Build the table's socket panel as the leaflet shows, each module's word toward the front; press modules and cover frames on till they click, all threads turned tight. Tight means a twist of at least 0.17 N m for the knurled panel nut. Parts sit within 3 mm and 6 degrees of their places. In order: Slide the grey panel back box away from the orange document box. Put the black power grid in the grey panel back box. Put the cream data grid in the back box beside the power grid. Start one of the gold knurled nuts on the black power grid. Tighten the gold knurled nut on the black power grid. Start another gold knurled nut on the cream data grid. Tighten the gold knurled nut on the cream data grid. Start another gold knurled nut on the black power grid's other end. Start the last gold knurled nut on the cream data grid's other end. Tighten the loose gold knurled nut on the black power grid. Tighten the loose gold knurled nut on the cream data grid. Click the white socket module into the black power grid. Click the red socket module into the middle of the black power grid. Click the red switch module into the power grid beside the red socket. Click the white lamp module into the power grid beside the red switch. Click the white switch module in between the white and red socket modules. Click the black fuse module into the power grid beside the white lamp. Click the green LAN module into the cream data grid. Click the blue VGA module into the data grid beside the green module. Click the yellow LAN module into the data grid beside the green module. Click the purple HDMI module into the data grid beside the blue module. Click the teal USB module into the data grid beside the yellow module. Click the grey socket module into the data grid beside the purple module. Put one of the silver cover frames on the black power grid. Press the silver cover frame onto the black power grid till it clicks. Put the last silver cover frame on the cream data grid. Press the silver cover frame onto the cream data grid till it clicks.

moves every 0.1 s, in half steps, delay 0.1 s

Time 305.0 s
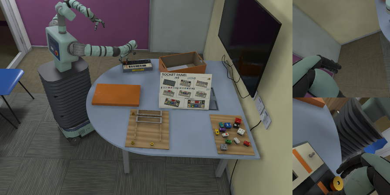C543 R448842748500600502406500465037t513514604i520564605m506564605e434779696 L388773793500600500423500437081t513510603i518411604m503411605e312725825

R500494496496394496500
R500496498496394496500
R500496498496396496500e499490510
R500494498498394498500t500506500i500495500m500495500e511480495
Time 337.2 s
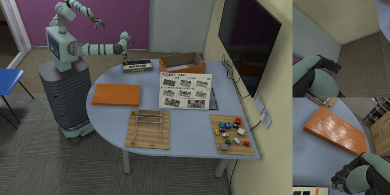C543 R455815724517598512463517409000t512535605i520541605m505542605e443757671 L388773793500600500423500437081t513510603i518411604m503411605e312725825

R489506513483440506500e494482536
R487520513483432510500e496500536
R487534513485430510500e497522526
R487556511489440511500e498550516
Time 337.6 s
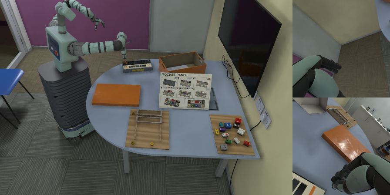C543 R453818727507600505506505400000t512535605i520541605m505542605e442754679 L388773793500600500423500437081t513510603i518411604m503411605e312725825

R491570507493454507500
R494566503498474504500
R496548502500490502500
R496526498
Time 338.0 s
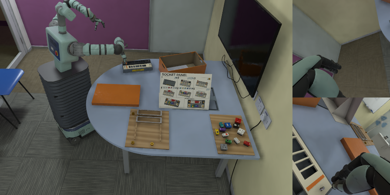C543 R451833729500600500540500408000t512535605i520541605m505542605e441767681 L388773793500600500423500437081t513510603i518411604m503411605e312725825

R496508498
hold
hold
hold
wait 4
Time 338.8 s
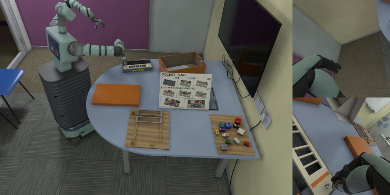C543 R451836729500600500541500409000t512535605i520541605m505542605e441769681 L388773793500600500423500437081t513510603i518411604m503411605e312725825

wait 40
R500492496500512500500
R501486492500524500500
R501488488500536500500
R502492484500546500500
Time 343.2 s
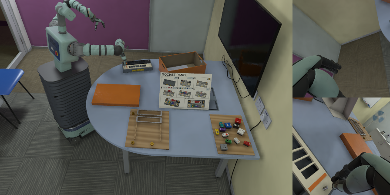C543 R451834727500600500525500403000t512535605i520541605m505542605e441766681 L388773793500600500423500437081t513510603i518411604m503411605e312725825

R504494478500560500500
R505494474500570500500
R505494474500576500500
R505496472500578500500
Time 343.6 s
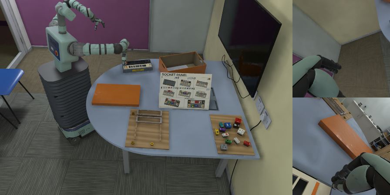C543 R452834723500600500481500402000t512535605i520541605m505542605e442763681 L388773793500600500423500437081t513510603i518411604m503411605e312725825

R505498472500576500500
R505498468500576500500
R506496464500578500500
R508496463500578500500
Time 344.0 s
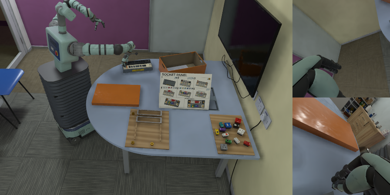C543 R454834717500600500429500429000t512535605i520541605m505542605e443762675 L388773793500600500422500437081t513510603i518411604m503411605e312725825

R508496459502576502500
R509498453502576502500
R512498447500576500500
R512496443500576500500
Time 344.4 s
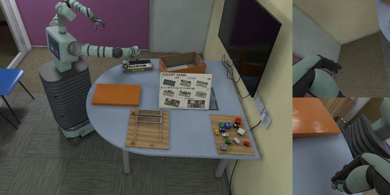C543 R456834707500600500402500481000t512535605i520541605m505542605e443761661 L388773793500600500422500437081t513510603i518411604m503411605e312725825

R513496435500576500500e482484418
R513496429500576500500e476478417
R516496423502576500500e469486412
R516498419502576500500e461492411
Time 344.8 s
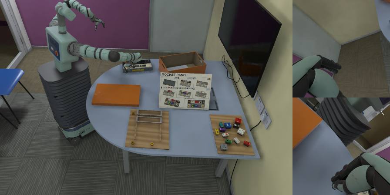C543 R460834690500600500411500545000t512535605i520541605m505542605e437756637 L388773793500600500422500437081t513510603i518411604m503411605e312725825

R516498419500578500500e455492415
R516496419500576500500e452494423 Le502502500
R516496425500570500500e453498431
R515496429500564500500e452494441
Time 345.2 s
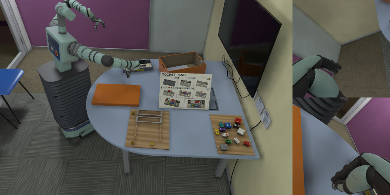C543 R464834675500600500445500583000t512535605i520541605m505542605e429754623 L388773793500600500422500437081t513510603i518411604m503411605e312725825

R511498431500560500500e455496449
R509498433500556500500t500501499i500502500m500501500e455500453
R509498433500554500500t500501500e454498457
R510498425500558500500t500496500i501507500m500506500e454494459
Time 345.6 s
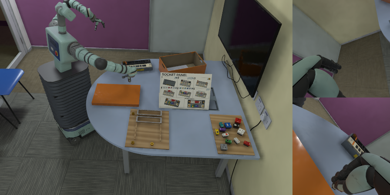C543 R467834660500600500487500599000t512535605i520542605m505543605e418753611 L388773793500600500422500437081t513510603i518411604m503411605e312725825

R511500415500562500500e448500456
R510498407500562498500t500498500i500504500m500503500e441510452
R509496398500564498500t500496500i500505500m500504500e437520451
R509496392500566500500e436518457
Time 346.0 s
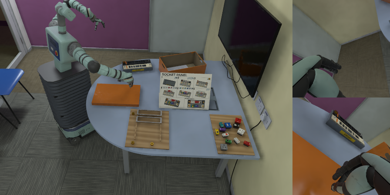C543 R470834641500600500533500594003t512532605i520547606m505547605e407753602 L388773793500600500422500437081t513510603i518411604m503411605e312725825

R509498390498566500500t500494500i500505500m500505500e439524464
R509498390498564500500t500497500i500503500m500502500e449520473
R509498390500564500500t500495500i500505500m500505500e458516480
R509498392498564500500t501497500i500503500m500503500e465514484
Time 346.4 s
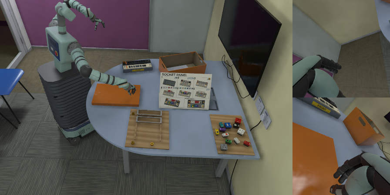C543 R473834614500600501579500562014t512526605i520553605m505552605e391758592 L388774793500600500423500437081t513510603i518411604m503411605e312725825

R509498392498566500500t501495500i500505500m500506500e473510489
R509502392498564500500t500497500i500502500m500502500e486502497
R509504396498562500500t500495500i500505500m500505500e506488503
R508510408498556500500t500497500i500503500m500502500
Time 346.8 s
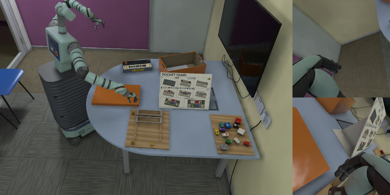C543 R476834590499600501598500518023t513522605i520557605m505557605e388759591 L388773793500600500423500437081t513510603i518411604m503411605e312725825

R505522430498542500500t500496500i500504500m500504500
R503536452498530500500
R501542474498516500500
R499536490498506500500
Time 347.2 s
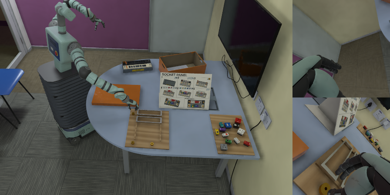C543 R477840579500600501600500494030t513518605i520561605m505561605e392760592 L388773793500600500422500437081t513510603i518411604m503411605e312725825

R498518498
hold
hold
hold
